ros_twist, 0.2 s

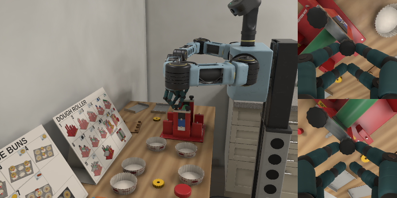R 381 -93 182, 0 0 -100, 67 74 0, 21, tips 18 -18 131, 19 19 131, -19 11 129, -19 -10 129. L 379 79 181, 0 1 -100, 67 74 0, 19, tips 18 18 131, 19 -18 131, -19 -7 127, -19 7 127. Base. Camera 159 1257 612, 27 -91 -32, -96 -28 -2

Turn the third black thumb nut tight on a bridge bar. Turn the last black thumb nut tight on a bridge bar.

right_twist: {linear: {x: -0.033, y: -0.017, z: -0.004}, angular: {x: 0.00, y: 0.00, z: -2.01}}
right_gripper: {position: 0.006}
right_thumb: {thumb_x: 0.000, thumb_y: 0.000, thumb_z: 0.000}
right_index: {index_x: 0.000, index_y: -0.007, index_z: -0.004}
right_middle: {middle_x: 0.000, middle_y: -0.009, middle_z: -0.002}
right_ring: {ring_x: 0.000, ring_y: 0.000, ring_z: 0.000}
left_twist: {linear: {x: -0.036, y: -0.014, z: 0.001}, angular: {x: 0.00, y: 0.01, z: -2.02}}
left_gripper: {position: 0.005}
left_thumb: {thumb_x: 0.000, thumb_y: 0.016, thumb_z: 0.011}
left_index: {index_x: 0.000, index_y: -0.030, index_z: 0.015}
left_middle: {middle_x: 0.000, middle_y: -0.026, middle_z: 0.016}
left_ring: {ring_x: 0.000, ring_y: 0.026, ring_z: 0.016}
cmd_vel: {linear: {x: 0.000, y: 0.000}, angular: {z: 0.00}}
